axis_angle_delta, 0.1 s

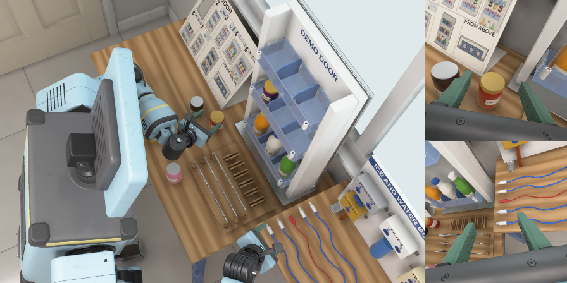R 533 -176 307, 58 47 -66, 47 -86 -21, 65. L 450 329 130, 70 61 -37, 66 -75 0, 74. Base. Camera 253 -499 1712, 11 42 -90, 98 -18 4

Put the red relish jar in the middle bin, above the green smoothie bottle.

right position: 0.0 0.0 0.0
left position: 1.4 1.3 -1.9; rotation: 0.39 0.82 0.43 0.1
base: 0.0 0.0 0.0
